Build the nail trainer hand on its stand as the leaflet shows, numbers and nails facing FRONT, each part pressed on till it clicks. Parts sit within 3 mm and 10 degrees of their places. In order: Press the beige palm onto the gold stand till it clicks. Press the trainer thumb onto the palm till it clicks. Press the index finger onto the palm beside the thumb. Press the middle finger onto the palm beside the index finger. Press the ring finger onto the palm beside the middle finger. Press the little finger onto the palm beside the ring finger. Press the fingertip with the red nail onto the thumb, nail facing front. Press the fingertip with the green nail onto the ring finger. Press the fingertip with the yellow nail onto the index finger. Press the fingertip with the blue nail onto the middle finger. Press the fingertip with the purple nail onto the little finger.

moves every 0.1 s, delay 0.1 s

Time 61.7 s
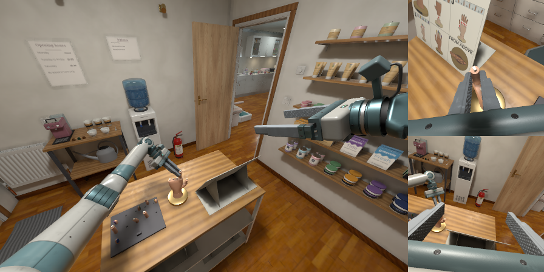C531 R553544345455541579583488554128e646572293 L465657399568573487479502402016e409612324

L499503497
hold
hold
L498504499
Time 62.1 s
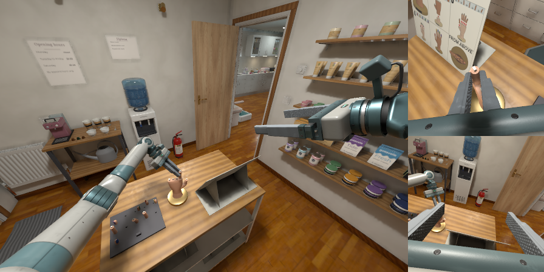C531 R553544345455541579583488554128e646572291 L465657398567573487480502402016e408613322

L498504500
L498504501
L499504502
L500504502
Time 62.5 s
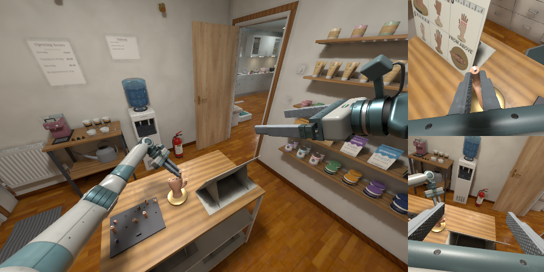C531 R553544345455541579583488554128e646572292 L465657398567573487479501402016e408613322

L502505502
L503505501
L502506499
L500506497
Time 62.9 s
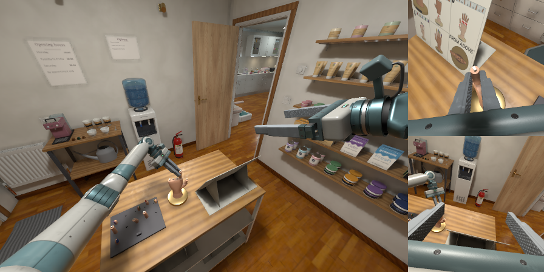C531 R553544345455541579583488554128e646572292 L466657399566574487479501402016e409612323

L500509497
L499512497
hold
hold
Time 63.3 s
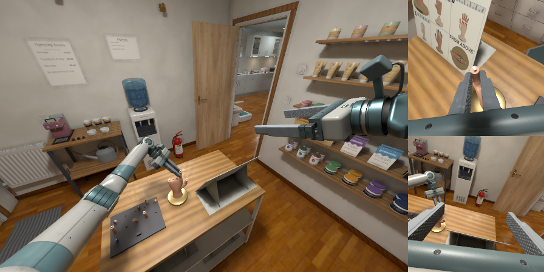C531 R553544345455541579583488554128e646572292 L465658399567573487480502402016e408613323

hold
L500512498
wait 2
L500507498
L500502498
L502495497500501502500
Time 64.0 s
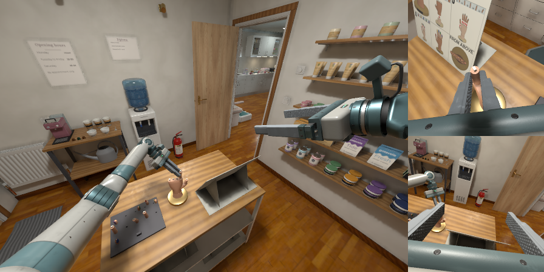C531 R553544345455541579583488554128e646572292 L465658399567573487480502402016e409612323

L505489496499503502500
L509488495499504502500
L512488495
L509494495
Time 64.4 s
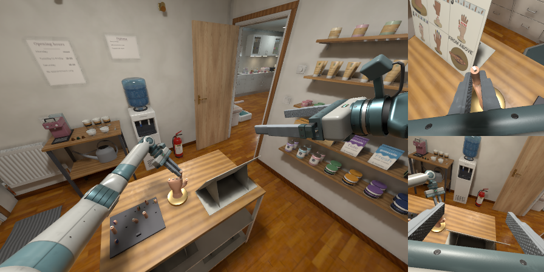C531 R553544344455541579583488554128e646572291 L467656397566574485478501403016e409612322

L506497497500501500500
hold
L500500499
hold
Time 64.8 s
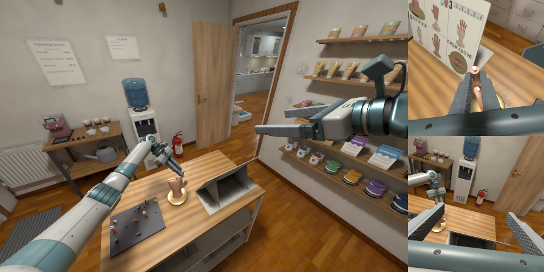C531 R553544344455541579583488554128e646572291 L469654397565575484476500403016e410611324

hold
hold
L496499499500499500500e497495501
L492499500501498500500e494497499
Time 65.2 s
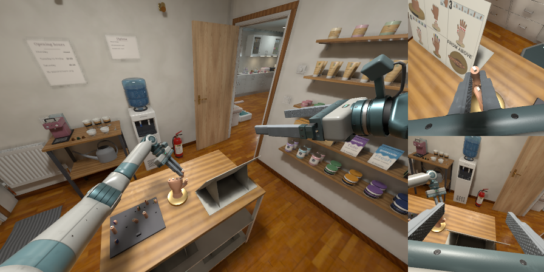C531 R553544344455541579583488554128e646572291 L469655397565574484476500403016e410611323

L488500501501497499500
L488501501501497499500
L491504500
L495506499
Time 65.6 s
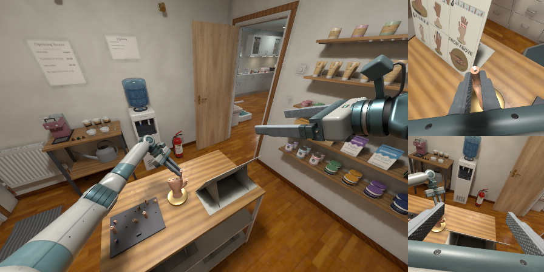C531 R553544344455541579583488554128e647572291 L466655397566574486479501402016e408611322

L498508499
L500509499
L502509500
L502509500
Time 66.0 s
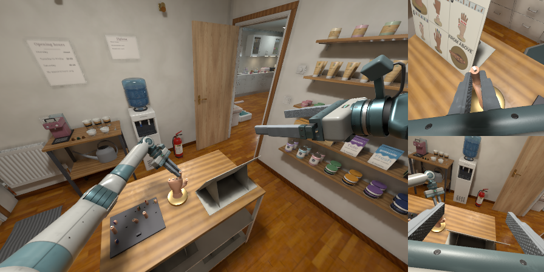C531 R553544344455541579583488554128e646572291 L466657398566574487479501402016e408612322

L501510499
L499507499
hold
hold
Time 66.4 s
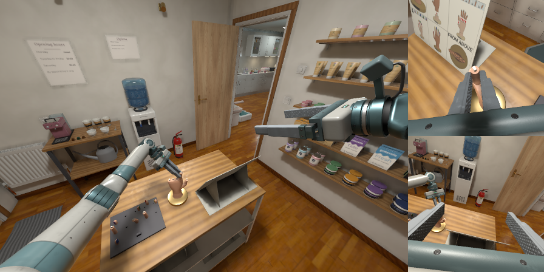C531 R553544344455541579583488554128e647572291 L466660398566574487479501402016e409612322

hold
hold
L499507498
L499512498
L499517498
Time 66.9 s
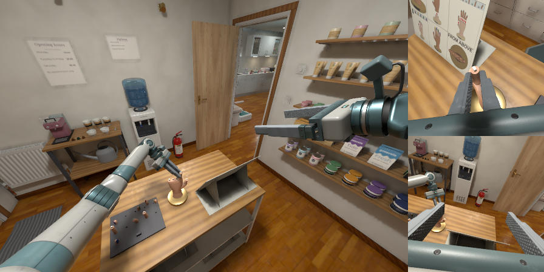C531 R553544344455541579583488554128e646572291 L466660398566574487479501402016e409612323

L499521498500499501500
L499521498
L499519498
L499509498
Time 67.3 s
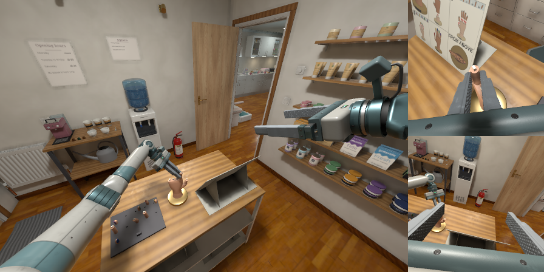C531 R553544345455541579583488554128e646572293 L466661399568572487480502402017e409613324

L499499498
L499495498
L499493498
hold
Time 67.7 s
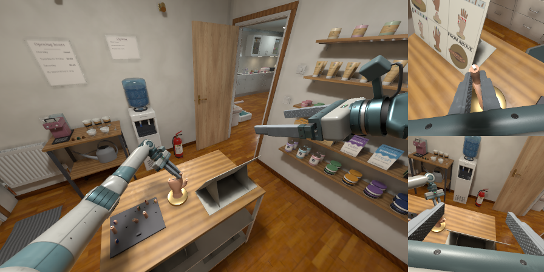C531 R553544345455541579583488554128e646572291 L466661398567573487480501402016e409613322

hold
hold
hold
L499497498
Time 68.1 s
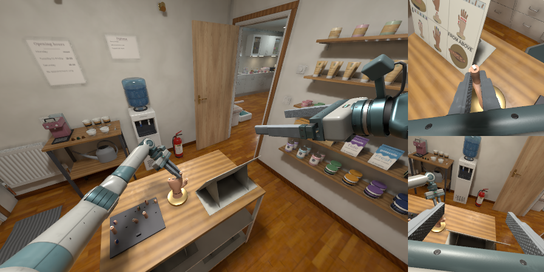C531 R553544344455541579583488554128e647572291 L466660397566574487480501402016e408613321

hold
hold
L499495499
L500490499
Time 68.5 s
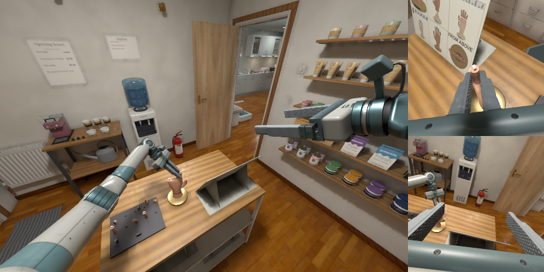C531 R553544344455541579583488554128e646572291 L466660397566574487480501402016e408613321

L502485498500502500500
L505483497500503501500
L509486496499504501500
L512491496
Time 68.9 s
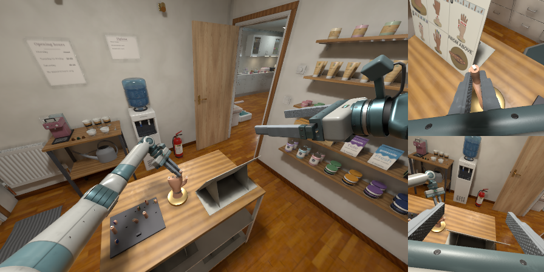C531 R553544344455541579583488554128e647572291 L467656397565574486478501402016e408612322

L509496496499502500500
L505497497
hold
hold
